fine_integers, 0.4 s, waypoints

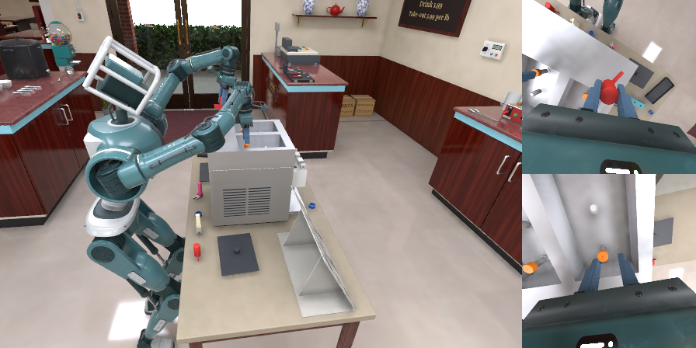R 478 94 413, 7 0 -100, 7 -100 1, 32. L 383 292 512, -20 -7 -98, -31 95 -1, 27. Base. Camera 374 -1060 944, 13 85 -52, 99 -13 3
47840,9431,41319,31310,1180,1111,3246,38341,29208,51185,4571,-28911,583,2713,0,0,0

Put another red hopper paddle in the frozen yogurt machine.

45713,1882,44495,30245,7680,-291,3246,38355,29135,51203,4571,-28911,570,46,-2,-7,-2
